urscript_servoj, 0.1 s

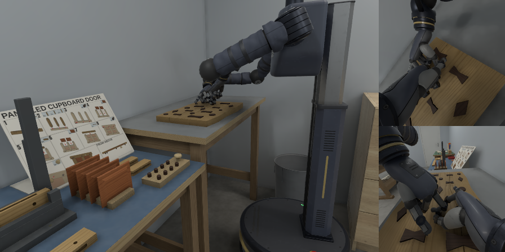R joints 28 40 -29 83 103 -84 -32, 451 -182 878, -52 40 -76, 51 85 10, 61, tips 24 35 124, 22 65 126, 4 158 97, -9 40 66, -21 39 60. L joints 65 -2 -89 96 43 -85 67, 394 -157 886, -19 11 -98, -84 49 22, 0, tips 65 -96 79, 20 -42 64, 5 -84 111, -10 -38 59, -24 -37 55. Torso joints 722. Base. Camera 151 1173 1133, 30 -91 -27, -95 -30 -5
servoj([0.4931, 0.7004, -0.5106, 1.4424, 1.8020, -1.4592, -0.5608]) # right
rq_move(93) # right
set_thumb([0.024, 0.035, 0.124]) # right
set_index([0.022, 0.065, 0.126]) # right
set_middle([0.004, 0.158, 0.097]) # right
set_ring([-0.009, 0.040, 0.066]) # right
set_little([-0.021, 0.039, 0.060]) # right
servoj([1.1417, -0.0318, -1.5580, 1.6759, 0.7575, -1.4748, 1.1720]) # left
rq_move(255) # left
set_thumb([0.065, -0.096, 0.079]) # left
set_index([0.020, -0.042, 0.064]) # left
set_middle([0.005, -0.084, 0.111]) # left
set_ring([-0.010, -0.038, 0.059]) # left
set_little([-0.024, -0.037, 0.055]) # left
set_torso([0.722])
set_base([0.000, 0.000, 0.0000])

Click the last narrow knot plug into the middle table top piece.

servoj([0.4950, 0.6996, -0.5106, 1.4398, 1.8028, -1.4607, -0.5613]) # right
rq_move(104) # right
set_thumb([0.024, 0.038, 0.123]) # right
set_index([0.021, 0.063, 0.125]) # right
servoj([1.1374, -0.0338, -1.5598, 1.6671, 0.7626, -1.4716, 1.1670]) # left
set_index([0.020, -0.041, 0.064]) # left
set_base([0.000, 0.000, -0.0003])
